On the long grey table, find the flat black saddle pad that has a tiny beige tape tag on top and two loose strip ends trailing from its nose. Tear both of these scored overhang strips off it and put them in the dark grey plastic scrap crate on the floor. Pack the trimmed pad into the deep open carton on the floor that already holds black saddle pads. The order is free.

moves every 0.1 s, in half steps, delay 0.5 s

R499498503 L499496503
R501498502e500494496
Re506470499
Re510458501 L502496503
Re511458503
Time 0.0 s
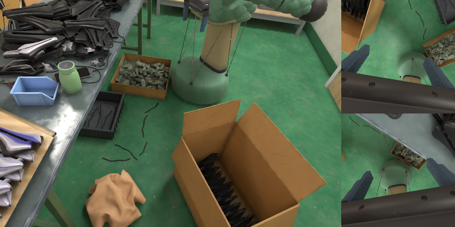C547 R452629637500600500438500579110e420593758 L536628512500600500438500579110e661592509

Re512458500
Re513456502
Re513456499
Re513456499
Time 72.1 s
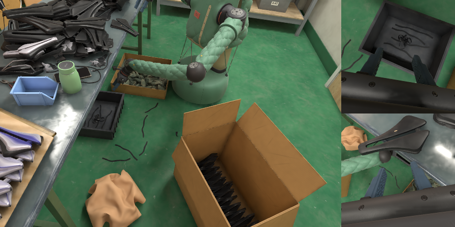C547 R461668630456580459432500573050e440604768 L424783573442579478486517598059e560698521

L557406506504518500500
L555406507504520500500
L555404507504522500500
L552404507506522499500e560442484
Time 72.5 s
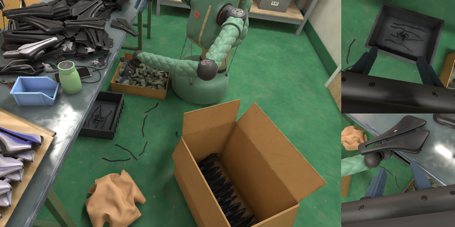C547 R461668630456580459432500573050e440604768 L437764574441580486496515599079e572686513

Re496502493 L553400508506524499500e559438486
L552404509503524498500
L552398507504524500500
L553408508506522499500
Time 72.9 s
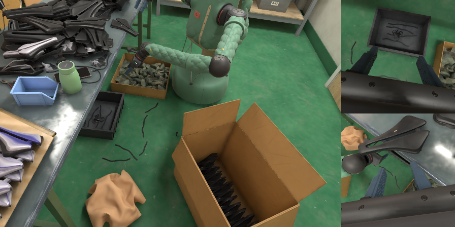C547 R461668630456580459432500573050e440604768 L449745575440580496510512599079e586674507

L551402508506522499500e555464496
L552400509505524497500e554462497
L546400512504526500500e544470500
L526400522504528500500
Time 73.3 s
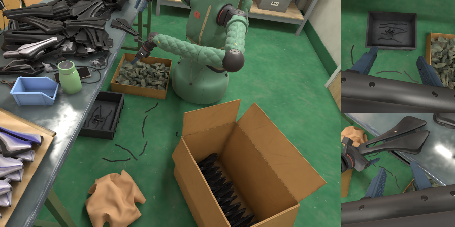C547 R461668630456580459432500573050e440604768 L461724577441580509527509596079e600661504

L499402533506528499500
L466414545506526499500
L443428549506524499500e416482514
L440448544503518498500e417482516
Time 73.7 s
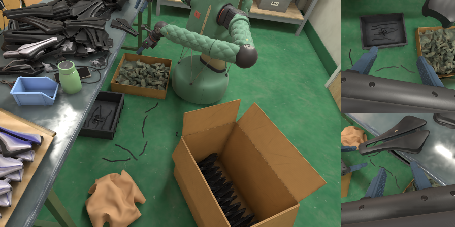C547 R461668630456580459432500573050e440604768 L472703578444580522543505590079e612653503

L451460535503512501500
L474478522501508502500
L492490507
hold
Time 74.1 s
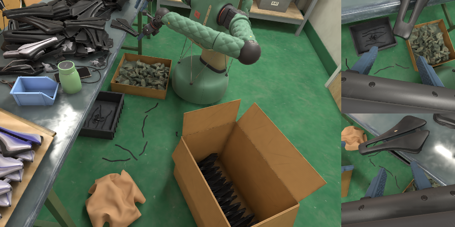C547 R461668629456580459432500574050e440604767 L469685586451579536560502580079e603649505

hold
hold
hold
Le497496502
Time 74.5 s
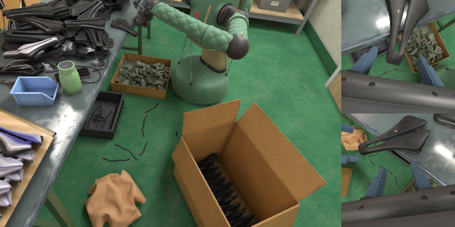C547 R461668630456580459432500573050e440604768 L461678592454579541567500574079e595647507

Le499478505
L501496502e502460508
Le502454511
Le503454512
Le501456513
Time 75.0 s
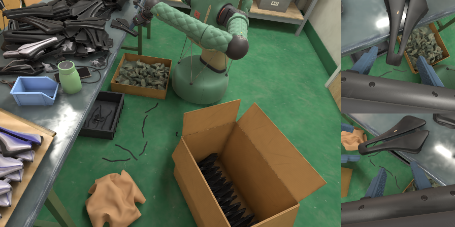C547 R461668630456580459432500574050e440604768 L461678592454579541567500574079e595646507

Le500462512
Le498476508
hold
hold
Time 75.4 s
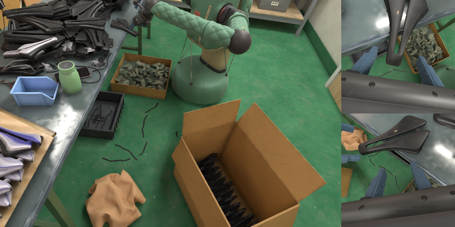C547 R461668630456580459432500574050e440604768 L460678592454579541567500574079e596636510

L502496499
hold
hold
L492518509498502497500
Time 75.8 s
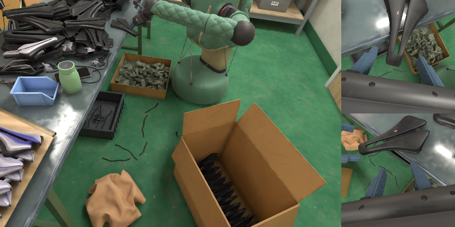C547 R461668630456580459432500573050e440604768 L461678592454579541567500574079e598629512

L481538518497504495500
L474546522498504497500e448516507
L477542520499502498500e456512507
L482536520
L485530518498500501500
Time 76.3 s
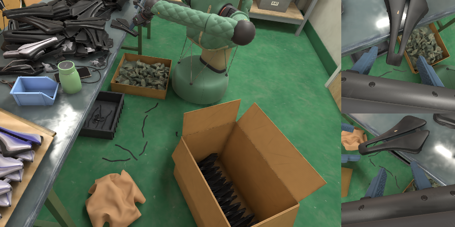C547 R461668630456580459432500574050e440604768 L460678592454579541567500574079e596630512

L491518512
hold
L497508506502502499460
R500498500 L499508505501504497460
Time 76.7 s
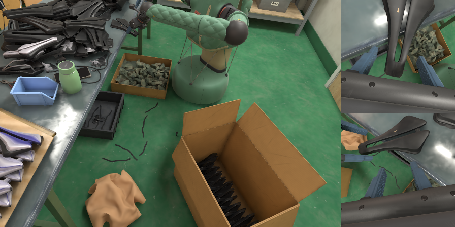C547 R461668630456580459432500573050e440604768 L455688597457581541569499573079e587631513

L499508505502504496460
L501502506503502498460
R503496501 L502500503502502499490
L503500501500502500490
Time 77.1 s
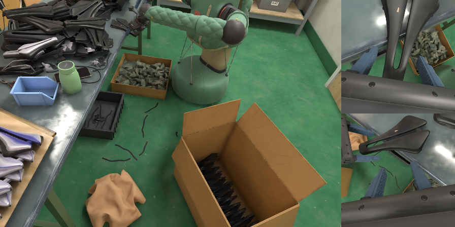C547 R461668629456580459432500573050e440604767 L454691598456581539568502574079e586631514

L503500501502500499490
hold
hold
L503500501499500498500
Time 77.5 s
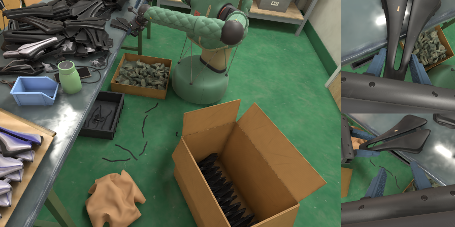C547 R461668630456580459432500574050e440604768 L453692599457581540568501573047e585632514

hold
hold
L510494494
L525480483
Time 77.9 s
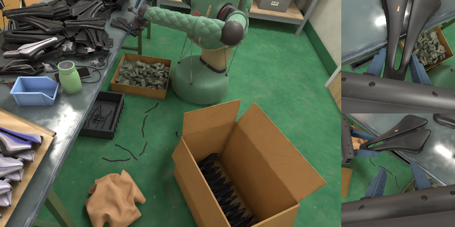C547 R461668630456580459432500573050e440604768 L453691599457580541569500573047e585632514

L544470472e546500487
L566474466e568504481
L579482461e582512478
L583488459e586520477
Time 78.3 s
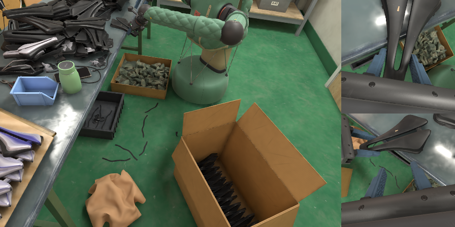C547 R461668630456580459432500573050e440604768 L454692598457581540569500573047e586632514

L583488459e586524480
L581488460e588522484
L576488463e581522488
L567490468e569522492
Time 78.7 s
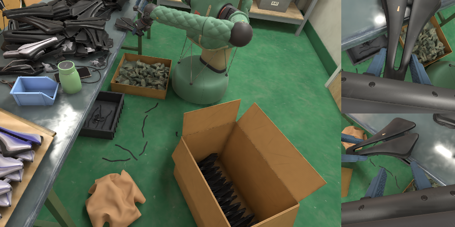C547 R461668630456580459432500573050e440604768 L466687591457581540569500573047e600632510

L548492479e548516495
R501498502 L521494492
hold
hold
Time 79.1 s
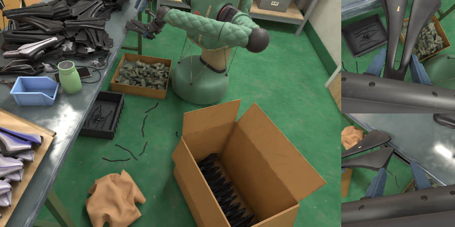C547 R461668630456580459432500573050e440604768 L483685582457581540569500573047e620636506

hold
hold
L501498502
L499498503
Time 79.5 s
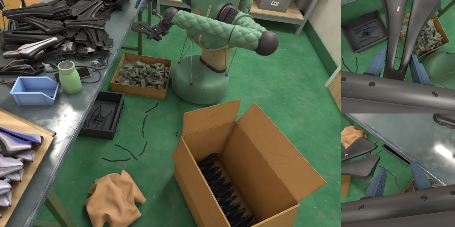C547 R461668630456580459432500573050e440604768 L489684579457581540569500573047e627637506

hold
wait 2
L513502474500490500500
L525506444502478499500
L534508420503468498500e566516501
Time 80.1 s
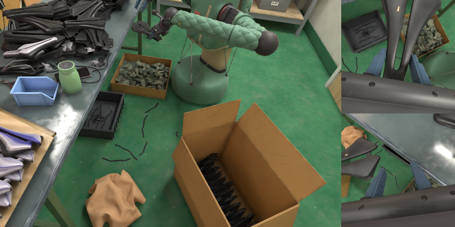C547 R461668630456580459432500574050e440604768 L489684580458581540569500573047e627637506

L538508406502464496500e569516504
L540508402501462497500e570518505
L540512402500462496500e566520506
L539512401502462496500e562520508
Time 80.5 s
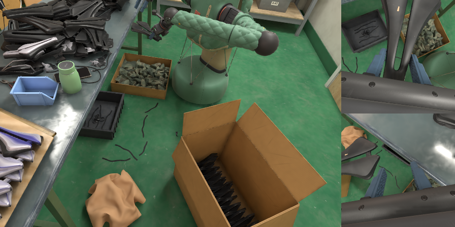C547 R461668630456580459432500573050e439604768 L490685576456581538565500576047e633639506

L539510403502462496500
L540508402501462497500
L542510401500462496500
L541510404500462496500e540516509
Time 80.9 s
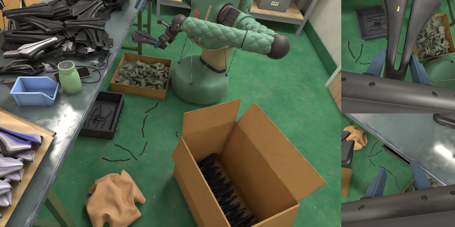C547 R461668630456580459432500574050e440604768 L498688556449582527542497591047e649642507

L543512403502462496500e538514510
L544514405502462496500e536518509
L546516404501462497500e533520509
L546518408500462496500
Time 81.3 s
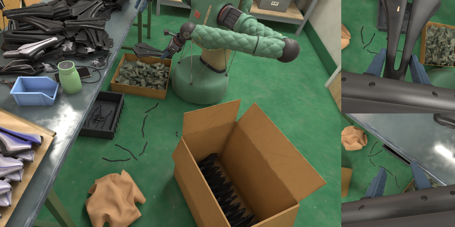C547 R461668629456580459432500573050e440604768 L506691534445583513515494599047e662648509

L548518407500462496500
L548522407502462496500
L549522409502462496500e520512507
L553524412501462497500
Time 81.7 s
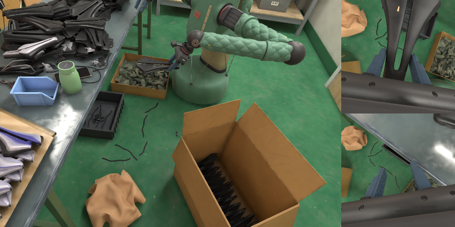C547 R461668629456580459432500573050e440604768 L515694512446584499487492599047e672652511

L554526411500462496500
L554530413500462496500
L555532412500462496500
L558534413501462497500e506504503
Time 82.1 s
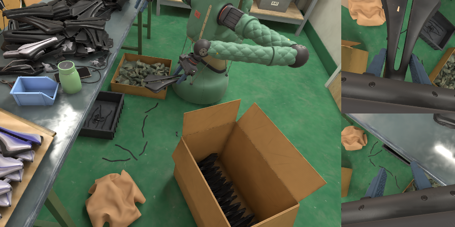C547 R461668629456580459432500573050e439604768 L525700492451586486459491591047e678656513

L558534413502462496500e503502501
L560534416502462496500e496506498
L562540415500460496500
L561540418500462496500
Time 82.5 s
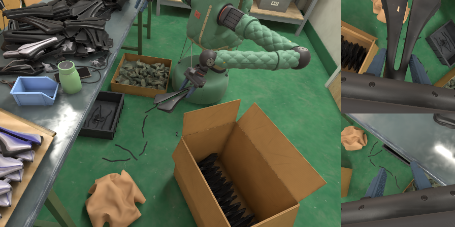C547 R461668629456580459432500573050e439605768 L537706472459587474435492576047e683660514

L564540419500462496500
L562540420501462497500
L562542420501462497500e478496490
L564542419501462495500e475492489
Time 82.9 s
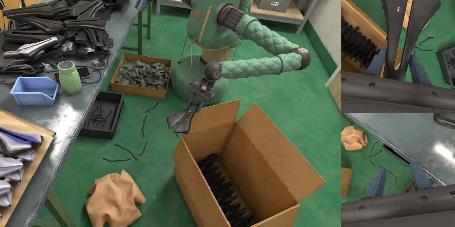C547 R461668629456580459432500574050e439604768 L549715453470589466416493554047e684662515

L563540422501462495500e469496486
L562550424502462496500e466498485
L561556430501464497500e463498484
L558564441501466497500
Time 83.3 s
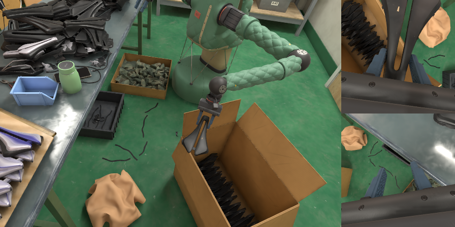C547 R461668629456580459432500573050e439604768 L562725435483590460404495528047e683663514

L554572450503468498500
L546580464503474498500
L541586476504478500500
L535588489504484500500e464516486
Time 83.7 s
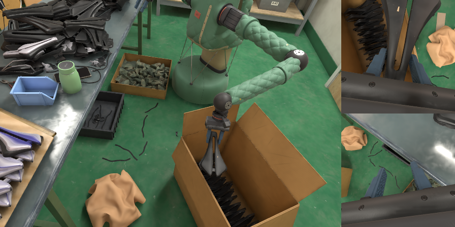C547 R461668629456580459432500573050e439605768 L576736418498591460400498501047e678663512

L532592495505486501500e465516488
L526592501504488502500
L525594504504488502500
L526596505505488501500
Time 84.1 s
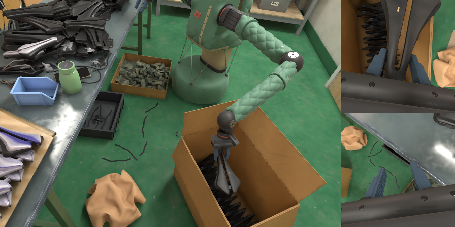C547 R461668629456580459432500574050e440605768 L586753407508592463402499479047e671666509

L525592507505488501500e458530487
L526596505505488501500e450534485
L525590504504488502500
L521578504504490502500e469552495
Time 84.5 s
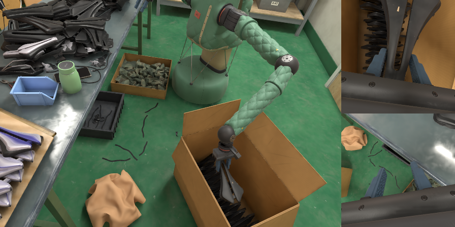C547 R461668629456580459432500574050e439605768 L593774406510594467405499468047e666670507

L516558504503494501500e479558496
L509532504503496501500
hold
L498494501498500501500
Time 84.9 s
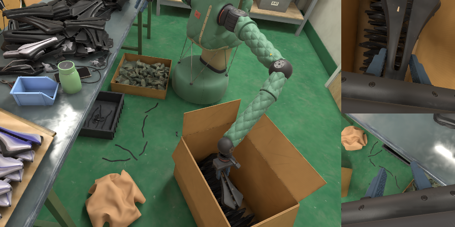C547 R461668629456580459432500573050e439604768 L599796407512596473408500460047e659677505

hold
R501498502
hold
L501494502
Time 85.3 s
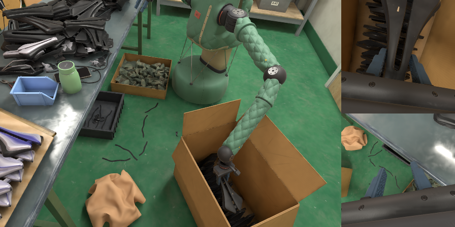C547 R461668629456580459432500573050e440605768 L601807407512596476410500456047e658684505

L501492502
L500492500
L500492500
hold
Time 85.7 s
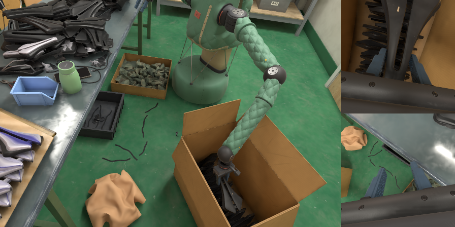C547 R461668629456580459432500574050e439605768 L601807407512596475410500456047e658684505

hold
hold
L498516513
L495540524
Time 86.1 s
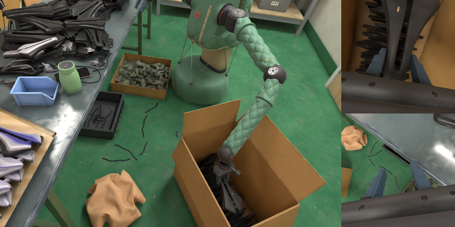C547 R461668629456580459432500573050e439605768 L601807407512596475410500456047e658684505

L495556531
L496556533
L496556533
L496550528e469524495
L498540520
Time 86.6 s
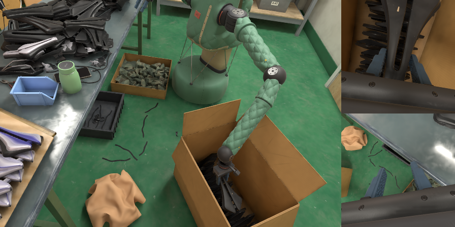C547 R461668630456580459432500574050e439605768 L601811409512596475410500456047e657685505

L497528511
L501524506
L500522504
L500512500
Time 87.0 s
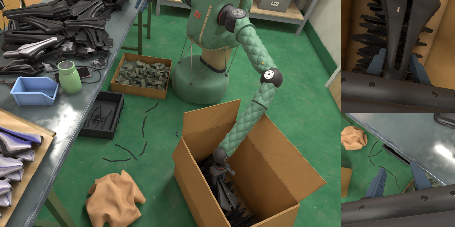C547 R461668629456580459432500573050e440605768 L600824416512596475410500456047e654690505

L500500500500500500533
hold
hold
hold
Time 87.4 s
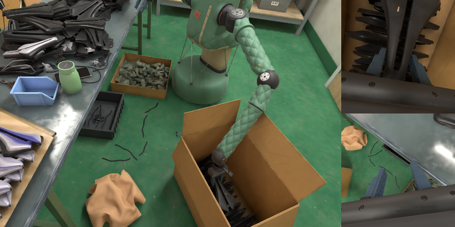C547 R461668629456580459432500573050e440605768 L600831417512596475410500456047e651693505

hold
hold
L498490501
L496470498
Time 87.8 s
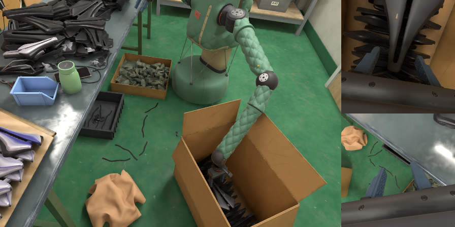C547 R461668629456580459432500574050e440605768 L600832417512596476410500456080e651694505

L494448494
L496434493
L498430492e511474498
L502418483e513472499
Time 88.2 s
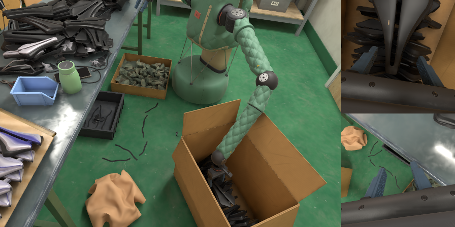C547 R461668629456580459432500574050e440605768 L600831417512596476410500456080e651694505

L505408476e517468502
L512402472
L507396473499502498500
L503396477497504499500
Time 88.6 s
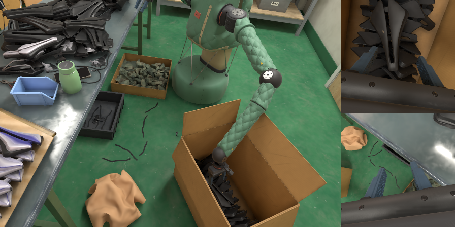C547 R461668629456580459432500574050e440605768 L599820415512596475410500456080e656688505

L493396483497506499500
L487396489496508498500e514470504
L479394496494510497500e510470501
L477392497494510497500e512474505
